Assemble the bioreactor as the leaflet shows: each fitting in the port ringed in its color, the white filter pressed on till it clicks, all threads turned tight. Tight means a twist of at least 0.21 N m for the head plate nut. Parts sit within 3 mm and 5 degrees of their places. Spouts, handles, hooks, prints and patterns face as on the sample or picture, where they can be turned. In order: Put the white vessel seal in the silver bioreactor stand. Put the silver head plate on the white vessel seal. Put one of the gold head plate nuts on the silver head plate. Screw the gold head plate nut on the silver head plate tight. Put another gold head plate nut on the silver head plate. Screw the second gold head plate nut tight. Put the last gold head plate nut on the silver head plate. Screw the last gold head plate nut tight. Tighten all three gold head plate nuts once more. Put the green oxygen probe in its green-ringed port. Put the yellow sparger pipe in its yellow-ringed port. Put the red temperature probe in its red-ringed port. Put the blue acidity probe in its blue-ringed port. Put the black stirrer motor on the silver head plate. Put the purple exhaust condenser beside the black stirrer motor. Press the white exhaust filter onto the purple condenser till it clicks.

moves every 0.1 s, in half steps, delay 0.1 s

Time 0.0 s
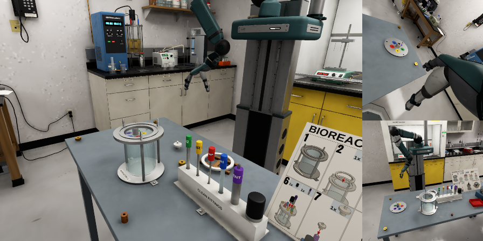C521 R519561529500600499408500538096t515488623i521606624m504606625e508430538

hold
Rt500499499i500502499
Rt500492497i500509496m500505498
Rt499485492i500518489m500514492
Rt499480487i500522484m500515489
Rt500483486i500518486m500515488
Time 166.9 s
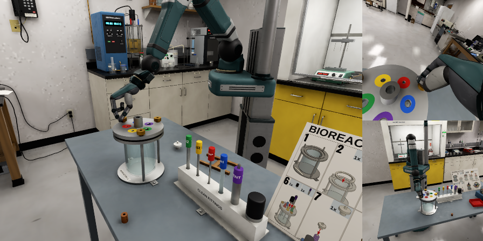C521 R444570438503595468402496479000t522549618i517551623m507545562e509448491

Rt494478504i498515503m500499506
Rt494470505i497524504m499499510
Rt493468506i498525504
Rt490472504i499514501
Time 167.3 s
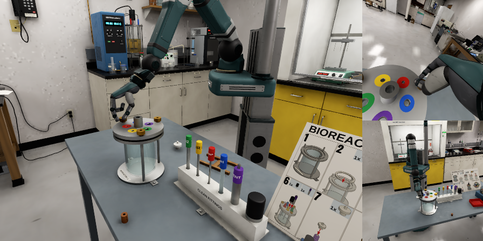C521 R445570439503595468402496479008t522532621i515568626m506543571e509448492

Rt495489501i500504500m500500502
Rt499501500i500499500
R502500500t500505500
Rt500506501m500501501
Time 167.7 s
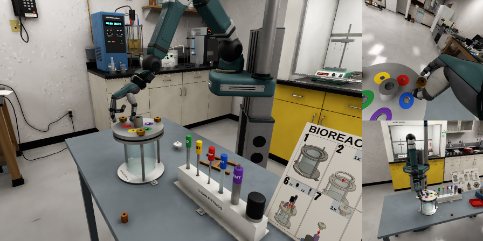C521 R445570439503595468402496479028t515516623i515576627m506543574e509448492

Rt500504501
Rt500503501
Rt500503500
R497492504
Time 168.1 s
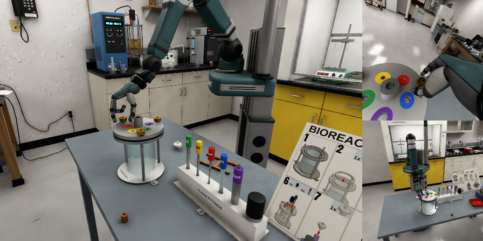C521 R445570439503595468402496479024t515521624i515576627m506544575e509448492

R497472510500502500500t500503500
R500460512504498501500t500501500
R501460506511486507500t500499500
R500472498516478512500
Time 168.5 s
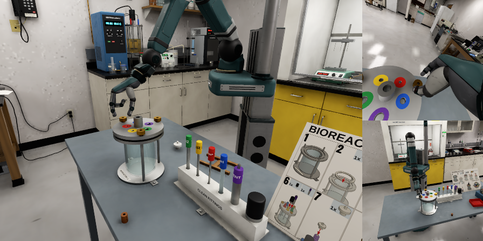C521 R445563441502596472403495475022t515523624i515576627m506544575e513444495

R499486494518474512500
R501494496520474512500
R502496498518474514500
R502498498518474514500
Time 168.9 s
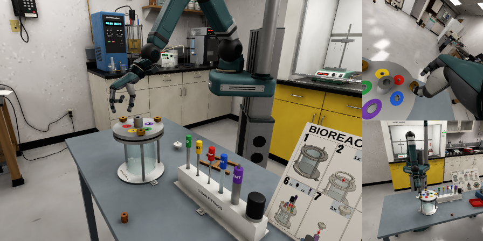C521 R445561441498599484410491458023t515522624i515576627m506544575e514443495

R503500496520474512500
R503500496520474512500
R503500496518474514500
R503500496518474514500
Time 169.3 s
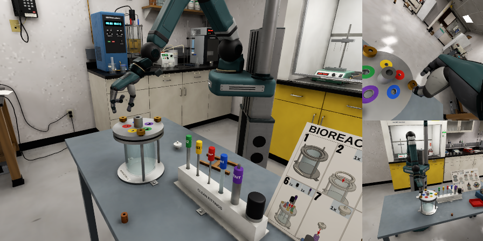C521 R445561441490599497421490439023t515522624i515576627m506544575e515443495

R504500498518474514500
R502502498518474514500
R502504498518474512500
R504512498518474512500
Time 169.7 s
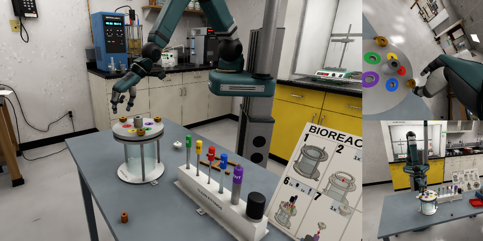C521 R445562440479598507436492423023t515522624i515576627m506544575e515443494

R504526498515478510500
R502536498511484509500
R500536498
R502528500
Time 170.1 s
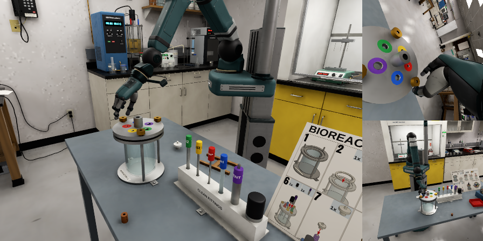C521 R445567440471595513449496414023t515522624i515576627m506544575e513445491

R502514500500500500500
hold
hold
Rt500504500i500490500
hold
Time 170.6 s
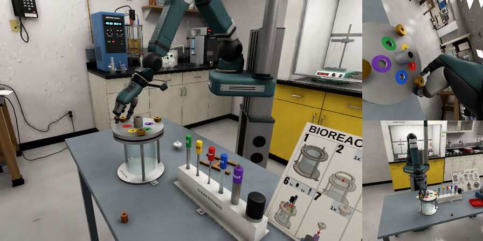C521 R445570440471595513449496414023t515522624i515576627m506544575e511447490

Rt500504500i500490500
Rt500504500i500490500
Ri501491500
Rt500499500i501494499
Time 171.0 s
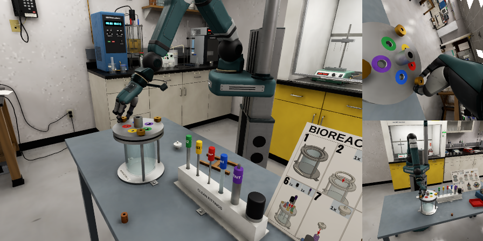C521 R445570440471595513449496414013t515526624i515564628m506544575e511447490

Rt501511497i503483494m500500498
Rt502524492i505472488m500500497
Rt503534487i507463481m500500497
Rm500500497
Rt504532487m500500497
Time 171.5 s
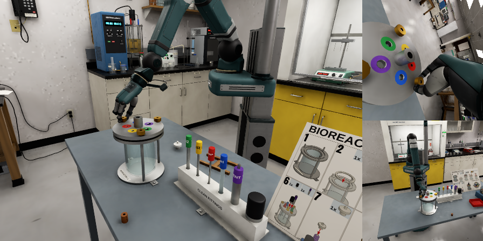C521 R445570440471595513449496414011t515527624i516561627m506544572e511447490

R501498504498506496500m500500497
R499498504495512491500m500500497
R499498504492518487500
R497498504488524483500t505532487m500500497
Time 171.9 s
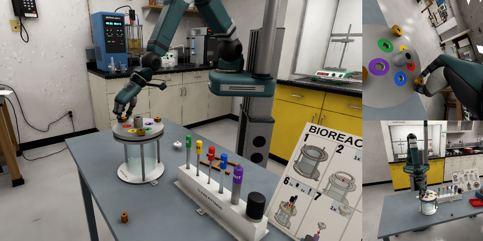C521 R445570440476596512444496417011t514527624i516561627m506544568e511447490

R497498506486526484500
R497498506486526484500t507532487m500500497
R497498506486528484500
R497498508486528486500t510532487m500500497
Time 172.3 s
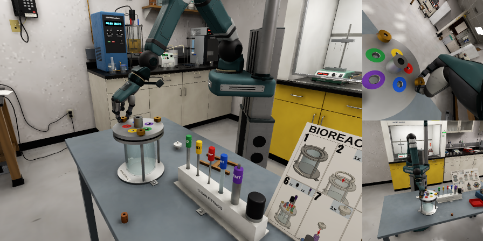C521 R445570440491599504427496432011t509527624i517561627m506544565e511448491

R497498508484528486500
R497498510484528488500t514532487m500501498
R497498510484528488500
R497498510482528488500
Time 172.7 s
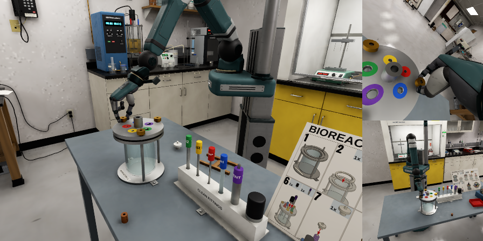C521 R445570440498600495416496446010t507527623i517561627m506545562e510448491

R498500512481528490500t517533487
R498500514481528490500
R496500515481528490500t507531488i505466483
R499500520481528492500t495521491i505468482
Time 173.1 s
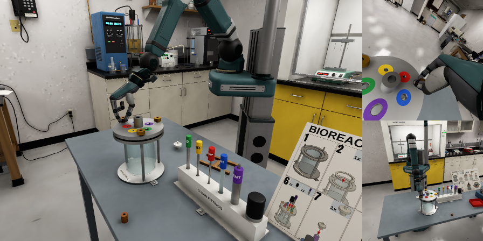C521 R445570438503598480407496464000t525545618i518555625m506545562e510448492

R505498524483524494500t494506497i505472484
R507500523487518496500
R507500523494512497500
R507498523498506496500
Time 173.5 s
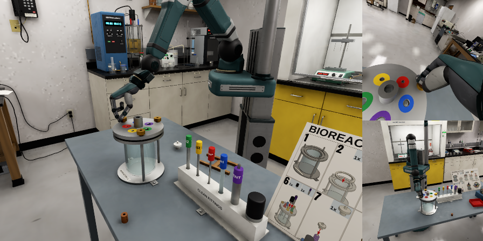C521 R444570438503595468402495478000t525549617i517553624m506545562e509448492

R507498521
hold
hold
R501496506500500500500
hold
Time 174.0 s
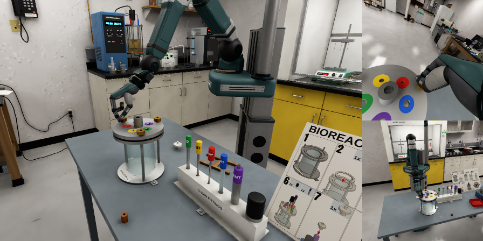C521 R444570438503595468402496480000t525549617i517552624m506545562e509448492

Rt494512495i506470484
R505498509
Ri506470484
R505498509t494514494i506469483
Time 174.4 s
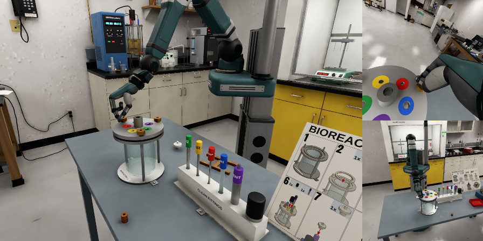C521 R443570438503595467402496479000t525547618i517550624m506545562e509449492

Rt495515493i507468482
R502498504500500500500t495515492i506469482
Rt495515491i506469481
Ri506470482
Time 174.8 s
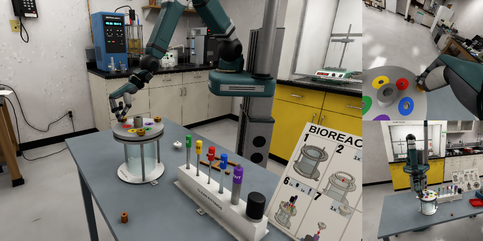C521 R443570438503594467402496479000t526547619i517548625m506545562e509449491

Rt495515491
R502498502500500500500t495514490i505472483
hold
Rt495514491i504474484
Rt496513491
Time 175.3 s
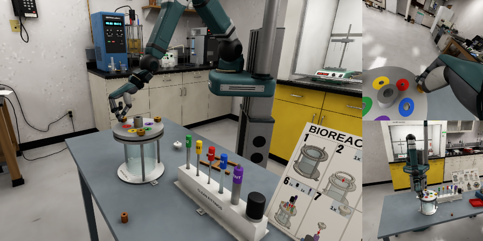C521 R443570437503594467402495479000t527546617i518546624m506545562e509449491

Rt498513491i503476485
Rt498506495i501485492m500499502
Rt495489501i496508502m500499506
Rt494475504i494528505m500499510
Rt494474504i494532505m500501508
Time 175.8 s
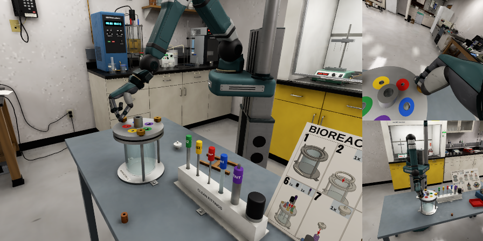C521 R443570437503594467402495479000t526540617i518549624m506544566e509449491

Rt493482503i496524502m500500503
Rt495493502i498509500m500500502
hold
Rt498501502
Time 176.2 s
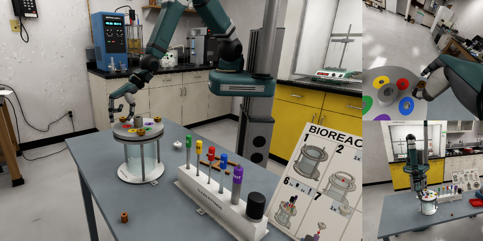C521 R443570438503594467402496479027t518518622i513577628m506544573e509449491

Rm500499501
Rt498502501
hold
Rt499502501
hold
hold
hold
Rt499500500
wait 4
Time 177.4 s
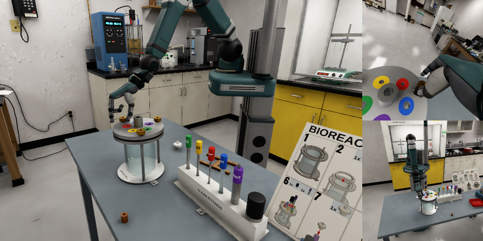C521 R443570438503594467402496479024t515521624i513577628m506543574e509449491

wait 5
R500496502
R506480513502502498500
R513464523502500500500
R522448515507492505500
R527444505511482509500
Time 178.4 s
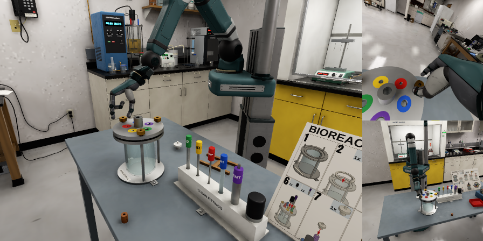C521 R444566440503595468402496480024t515521624i513577628m506543574e512445494

R532460498515476510500
R536480497515474510500
R536494497516472512500
R538500497518472512500
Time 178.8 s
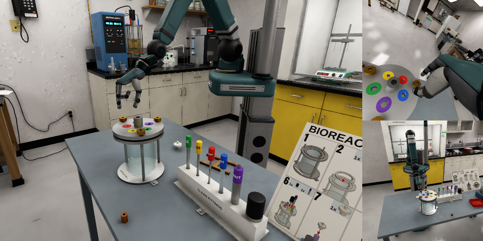C521 R451557441500598478407492463024t515521624i513577628m506543574e520439498

R538504495518472512500
R538506495518472512500
R536506497516472512500
R536506497516472512500
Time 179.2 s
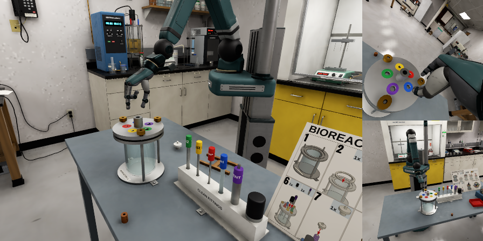C521 R459558441494599490419489443024t515521624i513577628m506543574e523437498

R538506497516470512500
R538508497516470512500
R538508497516472512500
R538506497516472512500
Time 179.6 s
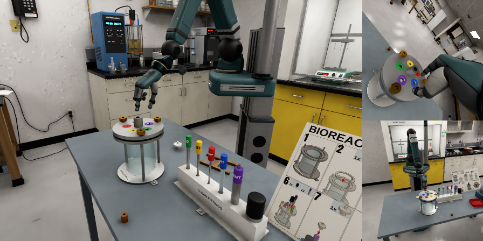C521 R467560441484599501437491423024t515521624i513577628m506543574e527436497

R538508497516470512500
R536512497514470512500
R534526500512474513500
R530538498509478511500
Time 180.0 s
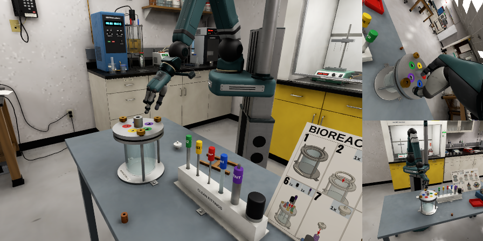C521 R474561441475597507454494412024t515521624i513577628m506543574e529435497

R518540498507486505500
R506536499
R500522500
hold
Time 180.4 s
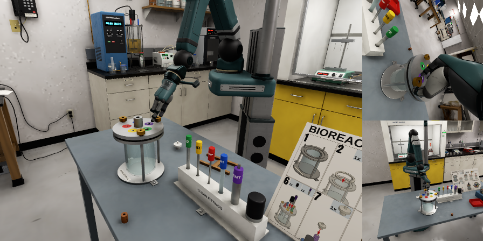C521 R478569441469595509464497407024t515521624i513577628m506543574e526439491

hold
hold
hold
Rt500503501i501481499
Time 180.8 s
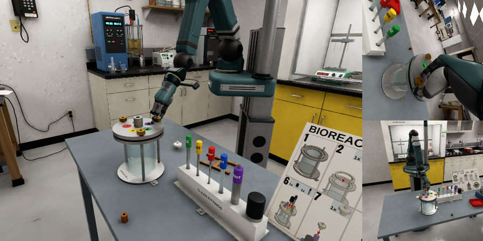C521 R478570441469595509464497407024t515521624i513577628m506543574e525439491

Ri501480499
Ri501483498
Rt500504500
Rt500501499i501491498
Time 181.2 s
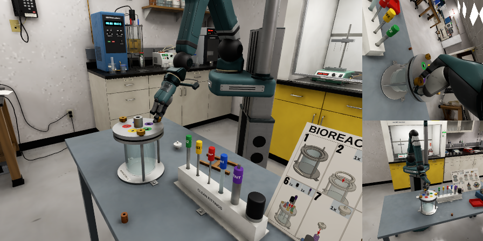C521 R477570441469595508464496407014t515523625i515562628m506543574e525439491

Rt501514497i503479494m500500499
Rt502526492i505467487m500500497
Rt503535487i508459480
Rm500500497
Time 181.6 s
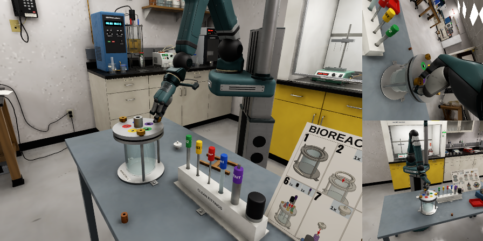C521 R477570441469595508464496407012t516524624i516559627m506543572e525439491

Rm500500497
R504500503499504496500i508460479m500500497
R505500505497510492500i508459479m500500497
R503500506494516487500
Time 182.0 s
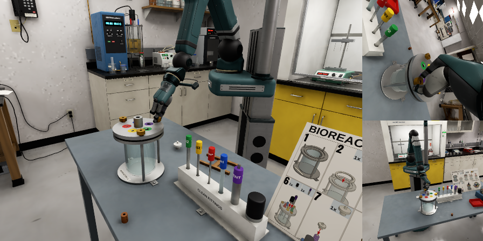C521 R477570441472596508460496408011t516525624i515560627m506543568e525439491

R501498504492522483500m500500497
R501498506490526481500
R501500506490526481500m500500497
R501500506490526483500
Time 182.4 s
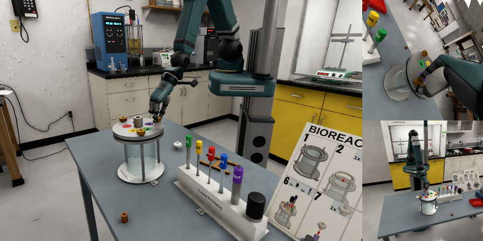C521 R477570441484599505446496416011t513525624i516559627m507543565e525439491

R501498508488526483500
R501500508488528483500t508533488m500501499
R499500508488528483500
R499500510486528484500t511532488m500501499
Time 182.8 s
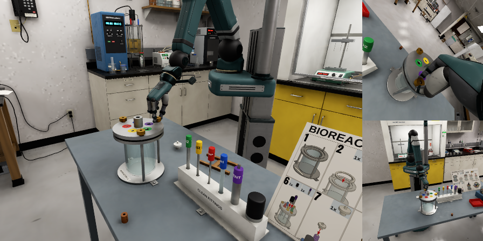C521 R477570441497600497428496430011t510526624i516559627m507544563e524439492

R501500510486528486500
R501500510484528486500
R501500510484528488500t513532487
R502500512482528488500
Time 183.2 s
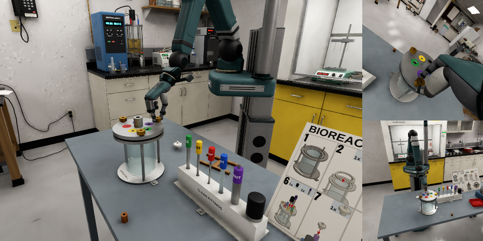C521 R477570441505599485415496447010t508527623i517559627m506545563e523439492

R502502512482528488500t516532488
R501502510483524490500
R503500510485520492500
R503502510489514495500t517532488i507459479
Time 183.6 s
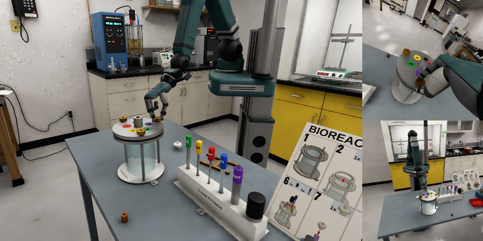C521 R477570441507596472408496461010t508527623i517559628m506545563e522440492

R503502508496508497500
hold
Rt518532487i508459479
hold
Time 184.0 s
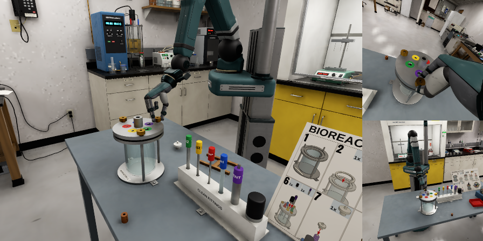C521 R477570441508595469406496465010t509527623i517559628m506545563e522440492

hold
R502500502500500500500
Rt517533487i509460480
R502500502
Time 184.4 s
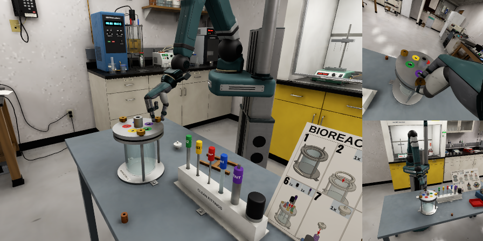C521 R476570441508595469406496465011t511526624i515559627m507545563e522440492

hold
Rt511521494i505475491
Rt500504499i501496499
Rt486489502i499505501
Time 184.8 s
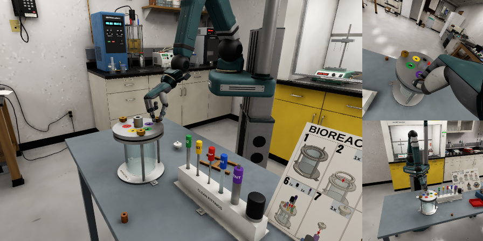C521 R476570440507595468406495465000t526540620i516556627m507545563e522440492

Rt487482504i499508501
Rt488479503i499512499m500500502
R501506508t486474501i500516497
Rt495487500i500514495m500499507
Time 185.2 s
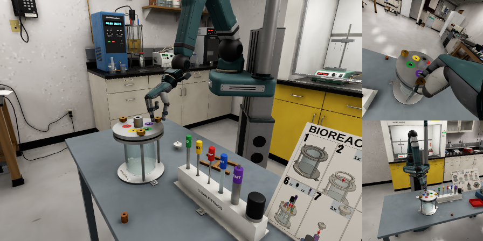C521 R477570441508595469406496465018t515522624i515565628m507545564e522440492

R502498500t500500501i500506498m500499504
Rt503509501i500499501m500500506
Rm500500506
Ri500497501
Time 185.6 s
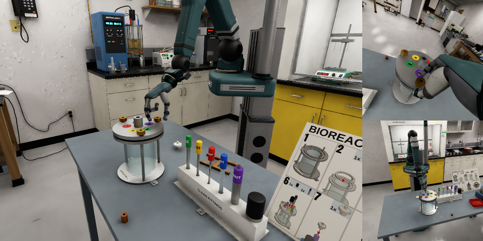C521 R477570441508595469406496465026t514518625i515574625m507544570e522440492

R500500500i500498500m500500502
Rm500500501
R500494500
R501476504
R500458502502498502500
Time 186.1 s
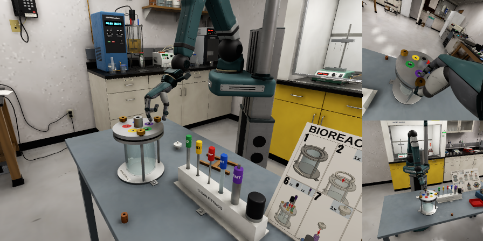C521 R477569441508595469406496465021t515521625i515572626m507543574e522440493

R497444490507490505500
R495446476509482509500
R492464467514476512500
R491484465514472514500
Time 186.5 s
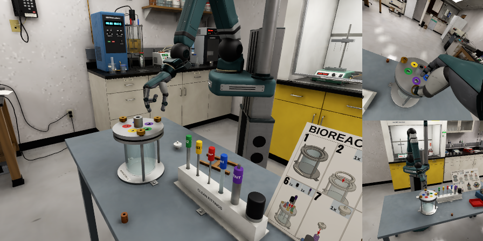C521 R476559439506596473409494458021t515521625i515572626m507543574e529435498

R491496463514472514500
R493500463514472514500
R493504465514472514500
R493506465514472514500
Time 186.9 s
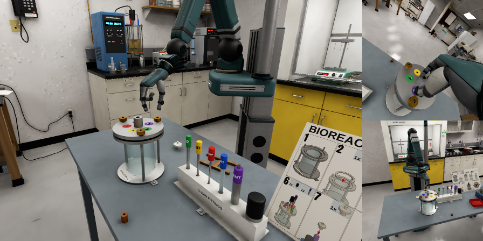C521 R474557432500599485421491439021t515521625i515572626m507543574e529435496

R491506463514472514500
R491506465514472514500
R493508465512472515500
R495508464512472517500
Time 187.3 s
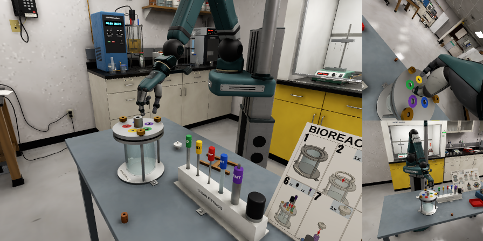C521 R471559424490599496439491421021t515521625i515572626m507543574e526439490

R493506465512472517500
R493506465512474515500
R493510465512474515500
R494516467512474515500
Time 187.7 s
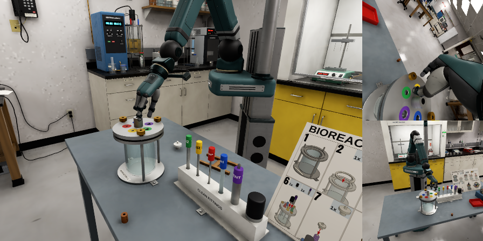C521 R470560417480598502455492411021t515521625i515572626m507543574e525442486

R494530470512476513500
R497540478507482511500
R498540488
R499530496
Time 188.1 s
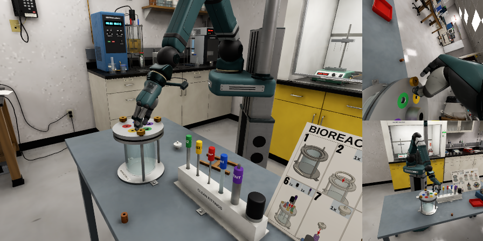C521 R468566411469595506472497404021t515521625i515572626m507543574e522447480

hold
hold
R502500502
hold
